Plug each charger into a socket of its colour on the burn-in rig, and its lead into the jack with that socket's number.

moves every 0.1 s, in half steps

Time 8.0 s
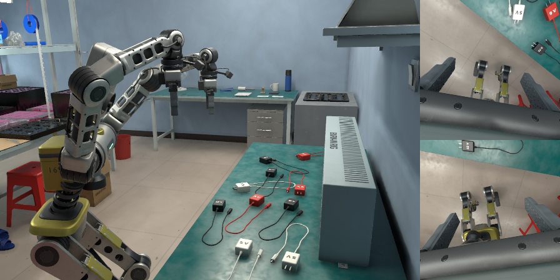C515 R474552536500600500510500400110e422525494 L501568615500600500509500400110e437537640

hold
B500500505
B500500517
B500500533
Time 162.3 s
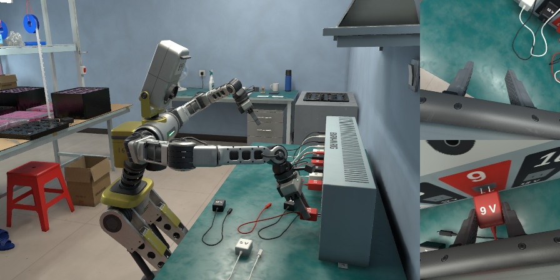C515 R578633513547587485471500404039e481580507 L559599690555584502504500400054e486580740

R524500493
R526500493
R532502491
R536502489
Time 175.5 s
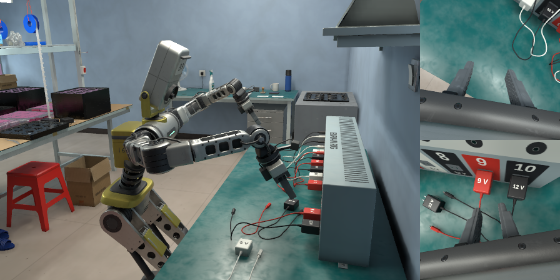C515 R563613508549587505510500400028e465578497 L559599690555584502504500400054e487580740

R456494610500418500500
R458516610500420500500e504506500
R462538609500426502500e514508505
R468554601500434502500e522516507
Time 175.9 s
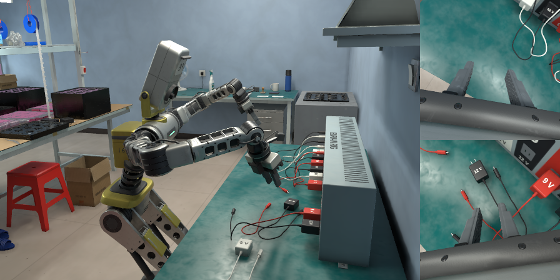C515 R554614531538587531564499423028e465579497 L559599690555584502504500400054e487580740

R477566583502448502500e522520507
R486568564502468500500 L500500500
R492562546500486500500
R499552528500496500500
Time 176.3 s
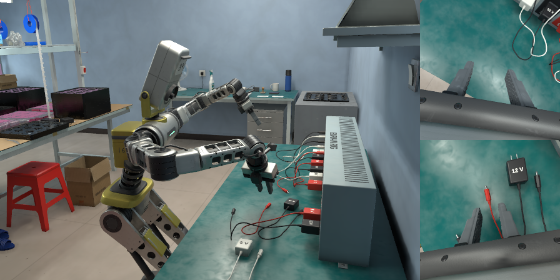C515 R549629549525587541586500448028e469584498 L559599690555584502504500400054e486580740

R501534516
hold
R500502500
hold
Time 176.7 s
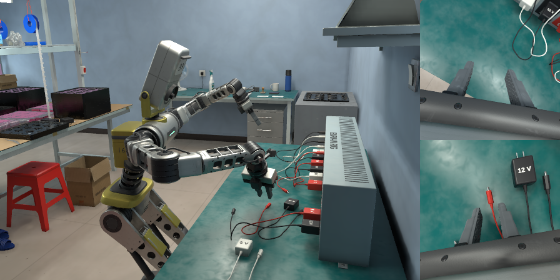C515 R549633551525587542586500448028e470585498 L559599690555584502504500400054e486580740

hold
R506518508
R511534516
R513544521
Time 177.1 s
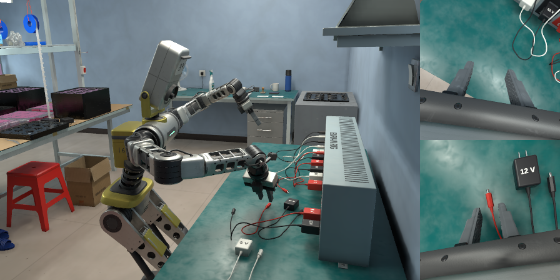C515 R550637553525587542586500448028e471587499 L559599690555584502504500400054e486580740

R511542520
R509538518500498500500
R509530514
R506518510
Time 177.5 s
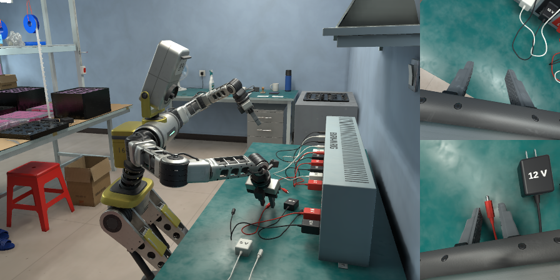C515 R553645557525587542586500449028e475590501 L559599690555584502504500400054e486580740

R502510504500502500472
hold
hold
hold
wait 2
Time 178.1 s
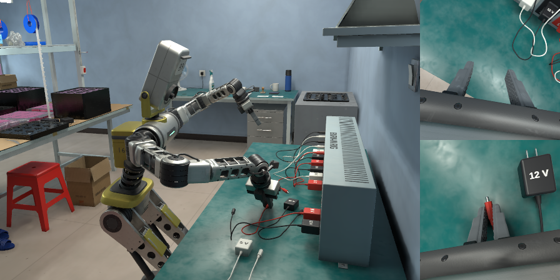C515 R553646557525587542586500449011e476590501 L559599690555584502504500400054e486580740

R496478490e492486496
R495452478500502500500e484476491
R498426458500520500500e471468485
R502416440500540500500
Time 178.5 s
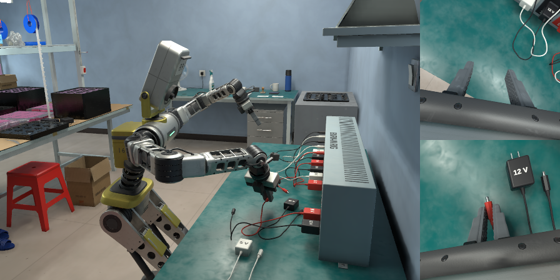C515 R552637552528587540582500443011e472586500 L559599690555584502504500400054e486580740

R509412426500556500500
R515420419500566500500
R519426411500574500500
R522432403500580500500
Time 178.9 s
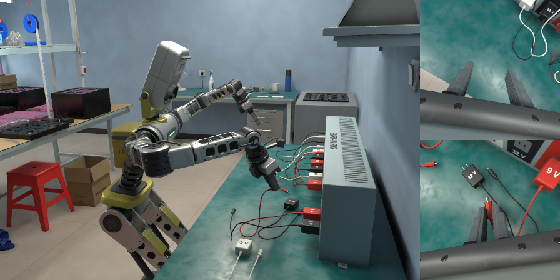C515 R556617532545587520540500408011e464580497 L559599690555584502504500400054e487580740

R524440395500580500500e492470502
R526450393500576500500e506468508
R530460393500570500500
R534472393500560500500
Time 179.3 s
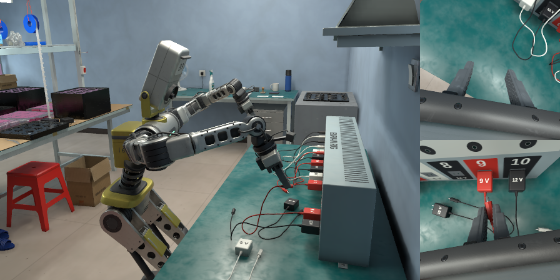C515 R562607509548587494486501401011e465574498 L559599690555584502504500400054e486580740

R542486405498542500500
R545496424498522500500
R544504450498508500500
R539506471
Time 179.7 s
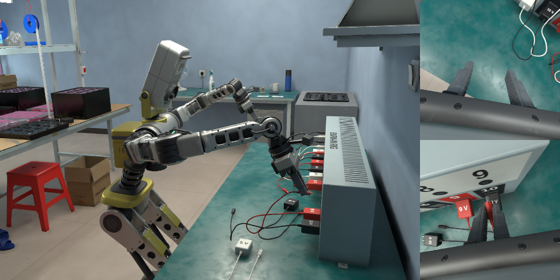C515 R570606494546587486470500404011e474573503 L559599690555584502504500400054e486580740

R527506487
hold
R500502502500500500500
hold
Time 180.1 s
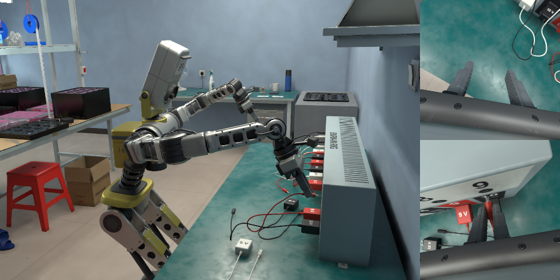C515 R573607493547587485470500404011e477573505 L559599690555584502504500400054e486580740

R500500500
hold
R502500500
R508500498
R514500497
